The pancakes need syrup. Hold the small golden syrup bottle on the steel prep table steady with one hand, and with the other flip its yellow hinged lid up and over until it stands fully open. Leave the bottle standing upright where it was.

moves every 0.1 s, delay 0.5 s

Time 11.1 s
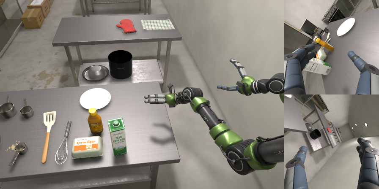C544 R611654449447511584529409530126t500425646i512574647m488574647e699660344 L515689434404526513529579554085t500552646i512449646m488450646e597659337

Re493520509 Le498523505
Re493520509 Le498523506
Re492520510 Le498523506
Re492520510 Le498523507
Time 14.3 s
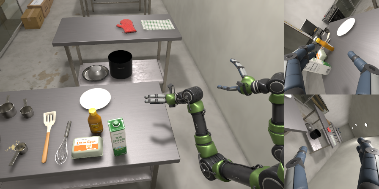C544 R612654449447511584529409530126t500425646i512574647m488574647e675705372 L515689434404526513529579554085t500552646i512449646m488450646e589716356

hold
hold
hold
hold
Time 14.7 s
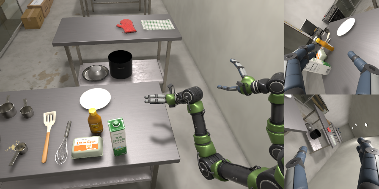C544 R612654449447511584529409530126t500425646i512574647m488574647e674706374 L515689434404526513529579554085t500552646i512449646m488450646e588718358

R492498496 L494501498504497500500i500501500m500501500
R481496493501500501500 L486502496509494500500t500494500i500505500m500505500
R470495490 L477504494514490500500t500497500i500503500m500503500
R464494488502500501500 L472505493517489500500t500493500i500506500m500506500
R461493487502500501500 L470506493519488500500t500500499i500501500m500501500
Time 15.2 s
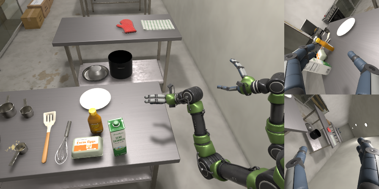C544 R612654449447511584529409530126t500425646i512574647m488574647e674706374 L515689434404526513529579554085t500552646i512449646m488450646e588719359

R460492486502500502500 L470505493519488500500t500501500
R460493486502500502500 L470505493519487500500t500502500
R461493486502500502500 L470505493519487501500i500499500m500499500
R461493487502500501500 L470505493519488501500
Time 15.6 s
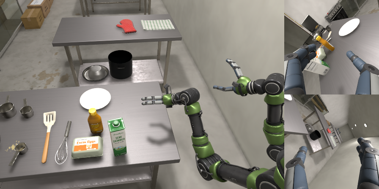C544 R602653446447510584529409529126t500425646i512574647m488574647e669704372 L508690433403525507523570567077t500548646i512453646m488453646e586719357

R460493487502499501500 L469505492519488501500
R460492487503499501500 L469504492519488501500
R460493486 L469504493519488500500
R460492486502500502500 L470504493519488500500
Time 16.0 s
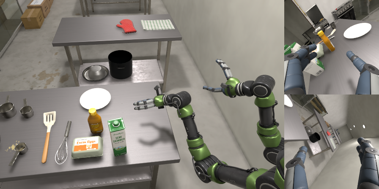C544 R588650442447507584531409527126t500425646i512574647m488574647e661701368 L497693430403525497511552584077t500548645i512454646m488454646e583720355

R460493486502500502500 L470504493519488500500
R461492487 L470505492519487501500
R460493486502499501500 L469505492518488501500
R456491485 L465505492514491501500
